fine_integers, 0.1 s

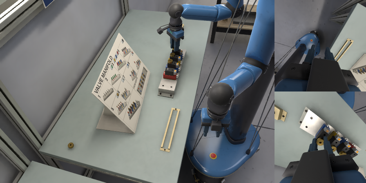R 289 -198 113, 0 0 -100, -35 94 0, 24. L 284 393 140, 0 0 -100, 97 -26 0, 36. Base. Camera 564 875 953, -2 -68 -73, -99 12 -9
28884,-19813,11302,-5629,30892,-21,2443,28392,39333,14008,-24887,-19171,44,3592,0,0,0

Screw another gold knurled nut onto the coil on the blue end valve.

28908,-19827,11190,-5497,30919,-18,3943,28435,39315,14005,-24884,-19170,45,3592,2,-6,0
